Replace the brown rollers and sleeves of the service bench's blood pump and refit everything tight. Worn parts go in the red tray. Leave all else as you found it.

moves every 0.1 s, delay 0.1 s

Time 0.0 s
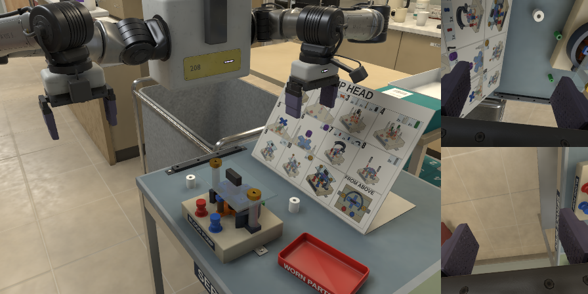C529 R436572403500600500584500554094e370542448 L550579441500600500416500446094e599544505

hold
B500499502
B500496507
B500491515
B500486523
B500481531
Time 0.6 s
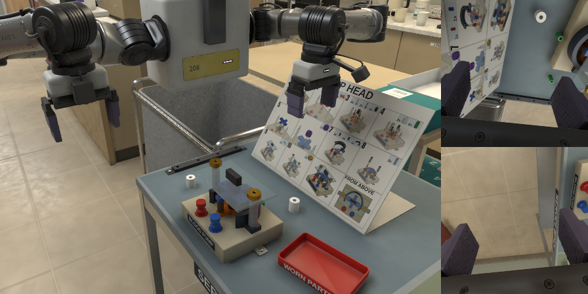C529 R440572398500600500581500558094e371542441 L552579442500600500419500442094e598544508

B499477538
B498472545
B497468551
B495463557
B493459563
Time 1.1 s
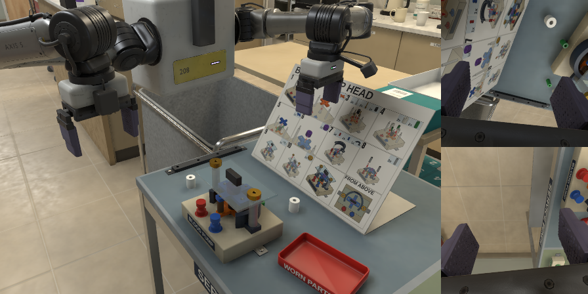C529 R455572385500600500569500572094e378542416 L556579448500600500431500428094e590544521

B490454568
B487451572
B483448576
B479446580
B475444583
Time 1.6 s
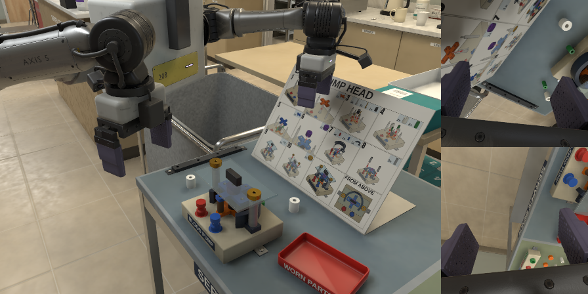C529 R474572373500600500547500588094e392542383 L554579462500600500453500412094e568544540

B471444584
B467445585
B463447585
B460450585
B457453585
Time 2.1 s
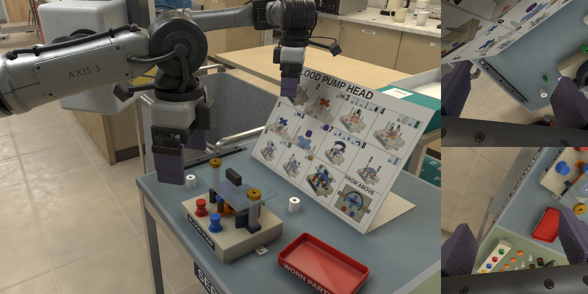C529 R489572372500600500520500598094e410542356 L541579480500600500480500402094e529544560

B455457584
B455461581
B455466578
B456471574
B458475569
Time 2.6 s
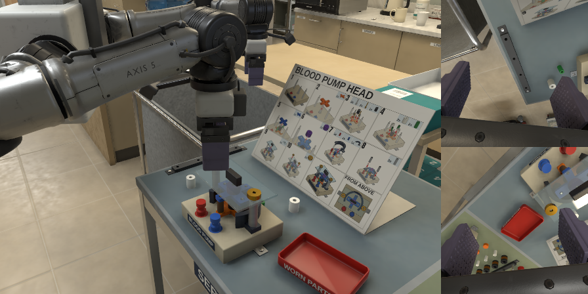C529 R499572383500600500490500600094e429542344 L517579501500600500509500400094e482544574

B461479565
B464484560
B467488554
B471490548
B476492541
